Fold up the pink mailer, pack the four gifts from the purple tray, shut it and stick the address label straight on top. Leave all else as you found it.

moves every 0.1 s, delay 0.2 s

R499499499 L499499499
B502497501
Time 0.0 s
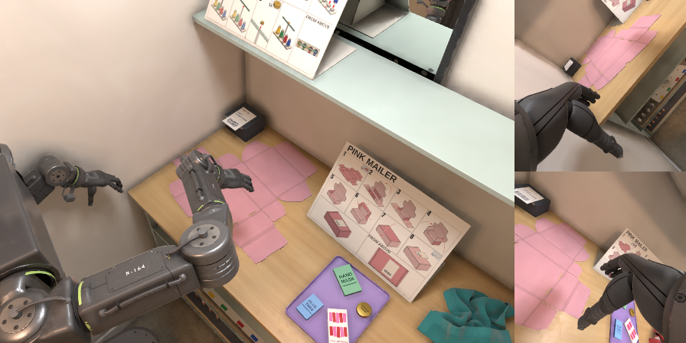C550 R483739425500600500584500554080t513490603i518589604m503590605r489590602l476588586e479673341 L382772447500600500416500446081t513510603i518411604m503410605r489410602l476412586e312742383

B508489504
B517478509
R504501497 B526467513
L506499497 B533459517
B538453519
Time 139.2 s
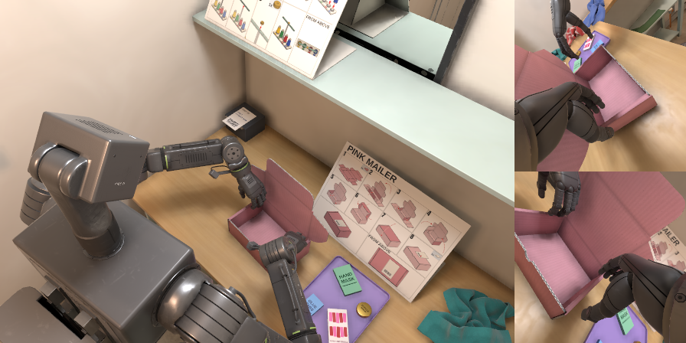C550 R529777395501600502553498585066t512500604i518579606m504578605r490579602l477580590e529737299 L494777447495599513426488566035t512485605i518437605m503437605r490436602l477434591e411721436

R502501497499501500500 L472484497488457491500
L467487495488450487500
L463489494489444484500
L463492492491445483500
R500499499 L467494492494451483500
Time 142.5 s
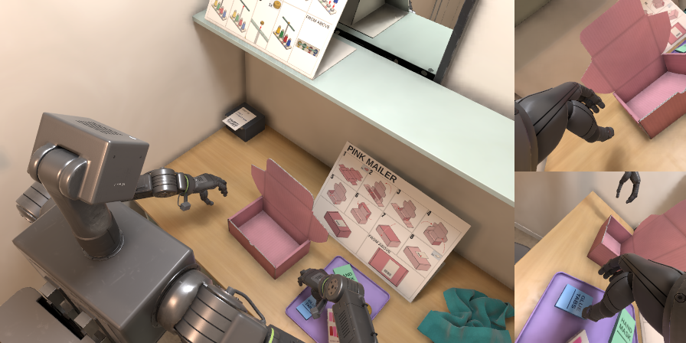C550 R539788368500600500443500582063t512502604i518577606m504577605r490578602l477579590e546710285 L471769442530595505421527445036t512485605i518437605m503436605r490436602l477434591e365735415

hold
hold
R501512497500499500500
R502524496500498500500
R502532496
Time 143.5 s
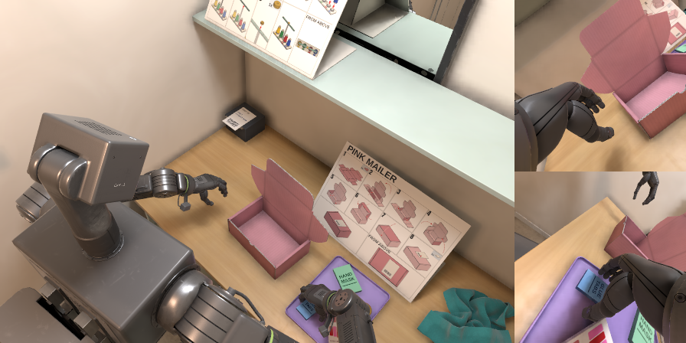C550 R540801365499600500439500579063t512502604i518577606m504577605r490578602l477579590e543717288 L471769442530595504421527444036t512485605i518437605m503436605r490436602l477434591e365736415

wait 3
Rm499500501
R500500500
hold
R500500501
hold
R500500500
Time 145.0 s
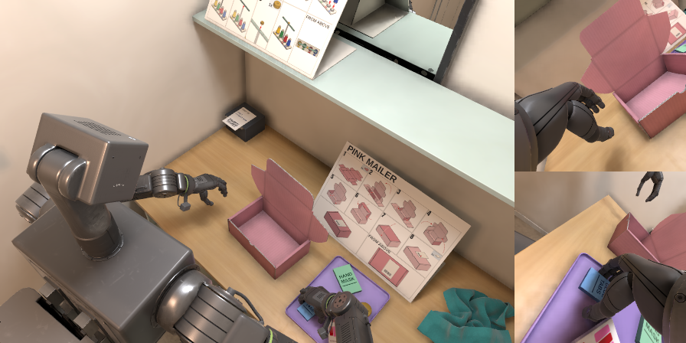C550 R540802366500600500439499579057t512505604i517575606m503575605r490574602l477572591e543718288 L471769442530595504421527444036t512485605i518437605m503436605r490436602l477434591e365736415

Rt500505500i500496500m500495500r500495500l500494500
Ri500496500m500495500r500495500l500495500
Rt500505500i500496500m500495500r500495500l500494500
Ri500495500m500495500r500495500l500494500
Rt500504500m500495500r500495500
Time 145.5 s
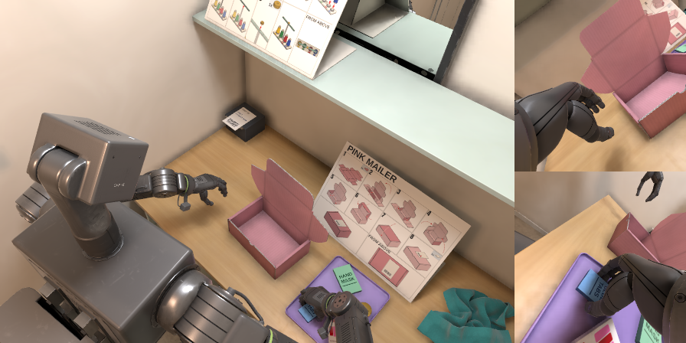C550 R540802366500600500439500579046t512511604i517569606m503569605r490568602l477564592e543718288 L471769442530595504421527444036t512485605i518437605m503436605r490436602l477434591e365736415

Rt500499500i500495500m500495500r500495500l500495500
Ri500501500m500498500r500501500l500495500
Rt500505500i500498500m500500499r500499500l500504500
Rt500512499i500497500
Rt501515498i500494499m500499500
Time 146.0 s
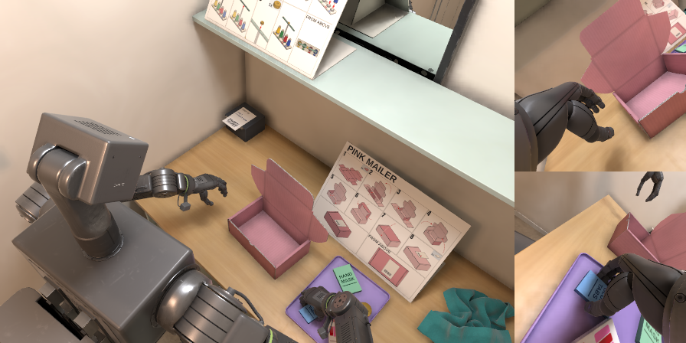C550 R540802366500600500439500579043t513510605i517567606m503565605r490565602l477557592e543718288 L471769442530595504421527444036t512485605i518437605m503436605r490436602l477434591e365736415

R499493500m500497500r500498500
R499481500i500492499m500495500r500497499l499500500
R499463501t500512498l500499500
R499447503
R495443523500499500500
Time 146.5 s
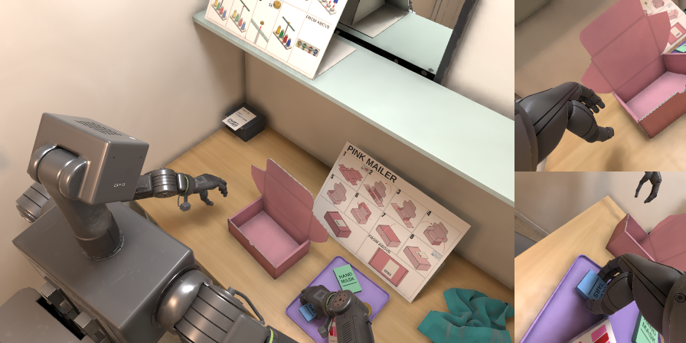C550 R540797366500600500439500579040t513513604i517566605m503565605r489564602l477562592e544715287 L471769442530595504421527444036t512485605i518437605m503436605r490436602l477434591e365736415

R489449555
R479464580500498500500
R469478589500498500500e498531572
R459489584
R453495576
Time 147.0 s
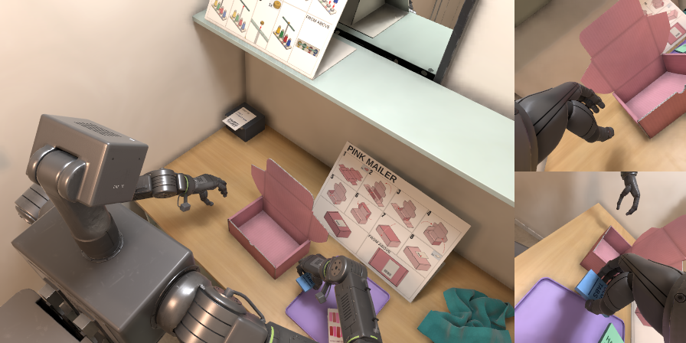C550 R536779387500600500437500578040t513513604i517566605m503565605r489564602l477561592e547717299 L471769442530595505421527444036t512485605i518437605m503436605r490436602l477434591e365736415

R449498570500499500500
R447500566
R444501563501499500500t498513498
R440502560
R448502547
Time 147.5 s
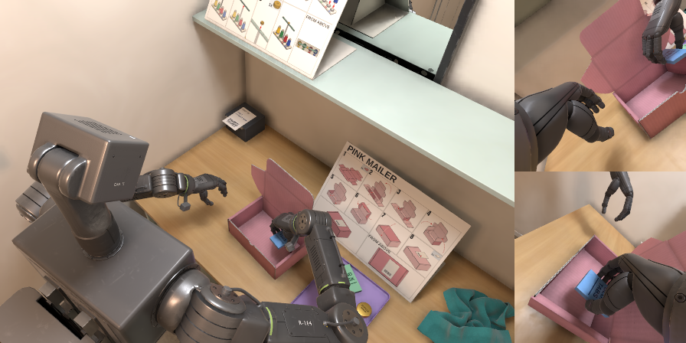C550 R516778417499600499436500577040t513513604i517566605m503565605r489564602l477561592e540726328 L471769442530595505422527444036t512485605i518437605m503436605r490436602l477434591e365735414

R466501528
hold
R496500501
hold
hold
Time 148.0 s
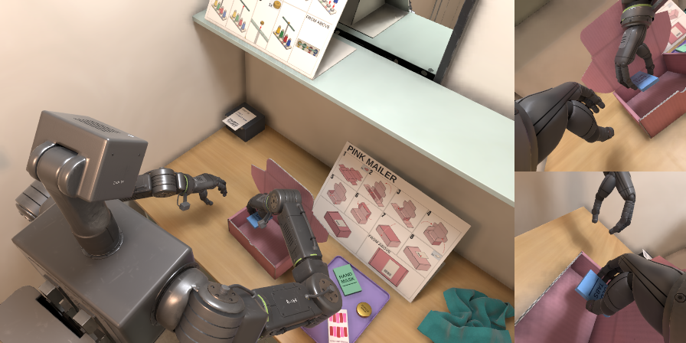C550 R503779430500600500436500577040t512513604i517566605m503565605r489564602l477561592e532728341 L471769443530595504422527444036t512485605i518437605m503436605r490436602l477434591e365735414

hold
hold
R500520499
R500540498
R500556498t501512498r500498500
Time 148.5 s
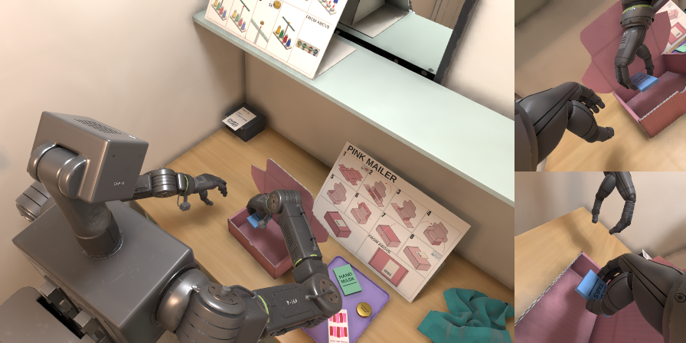C550 R503780430500600500436500577040t512513604i517566605m503565605r489564602l477561592e532729341 L471769443530595504422527444036t512485605i518437605m503436605r490436602l477434591e365735414

R500557498
R500546498500500499500
R500532498
R500517498
hold
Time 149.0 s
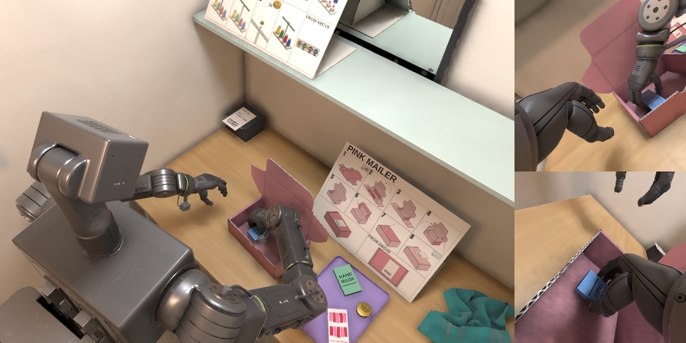C550 R503800430500600500436500577040t512513604i517566605m503565605r489564602l477561592e524734343 L471769443530595504422527444036t512485605i518437605m503436605r490436602l477434591e365735414

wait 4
Rt500506500i500497500m500498500r500499500
Rt500501500i499500500m500500501r500500501
Rt500499500i500501500m500501500r500501500l500501500
Rt500499500i500502500m500502500r500502500l500502500
Rt500498500i500502500m500503500r500503499l500503500
Rt500498500i500503500m500504500r500504500l500504500
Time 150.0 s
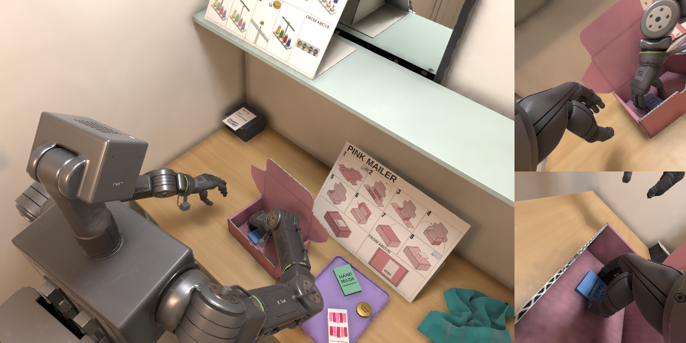C550 R503802430500600500436500577043t512511604i517567605m503566605r489565602l477562592e523735344 L471769442530595504421527444036t512485605i518437605m503436605r490436602l477434591e365735414

Rt500493500i500509500m500509500r500508500l500512500
Rt500494500i501509500m500510500r500507500l500509500
Rt500496500i501508500m500509500l500506500
Ri500501500m500506500
R499484500i500498500
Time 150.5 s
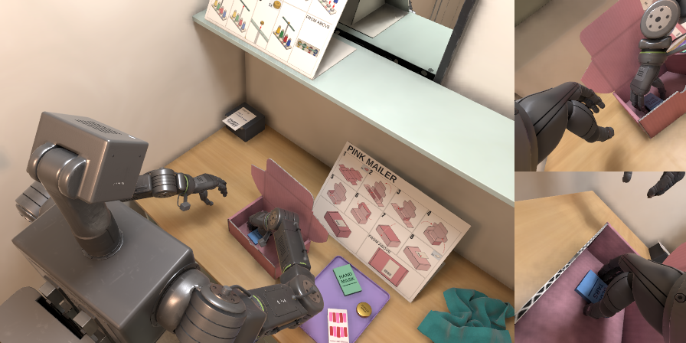C550 R503802430500600500436500577059t512504605i518577606m503575605r489574602l477573592e523735344 L471769443530595504422527444036t512485605i518437605m503436605r490436602l477434591e365735414

R500458500m501502500l500501500e519487496
R500440499i500498500m500498500e526482494
R501440498m500496500l500501500
R509453488500497501500l500502500
R524469472500492501500
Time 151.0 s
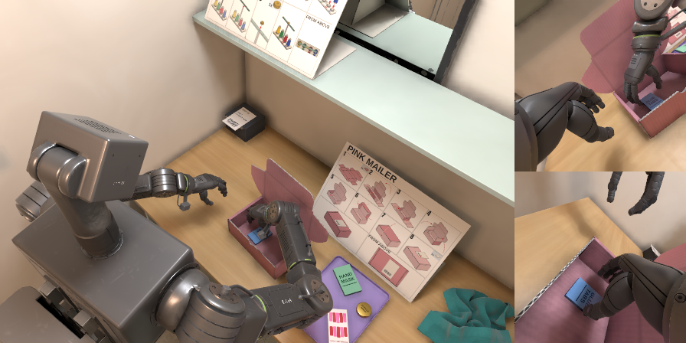C550 R503787430500600500436500577058t512504605i518574606m503576605r489574602l477575592e530730341 L471769443530595504422527444036t512485605i518437605m503436605r490436602l477434591e365735414

R545482448500486500500
R564490425500479500500
R574493410499475500500
R576495404499474501500
R569499407499474501500
